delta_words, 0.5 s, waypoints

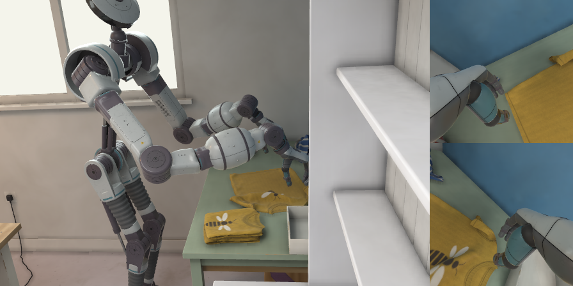R 281 791 1613, -1 100 -1, 98 1 18, 46, tips 21 25 153, 30 91 154, 6 91 154. L 227 789 1972, -2 100 0, -99 -2 -16, 45, tips 21 -25 153, 30 -91 154, 6 -91 154. Base. Camera 1685, -2 35 94, 100 7 0

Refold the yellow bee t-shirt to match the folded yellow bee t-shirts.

R right 3 down 93 tipright 1 close 1t500500500 L right 1 down 93 near 12 cw 1 tipright 1 close 1t500500500m500500500 B500500500
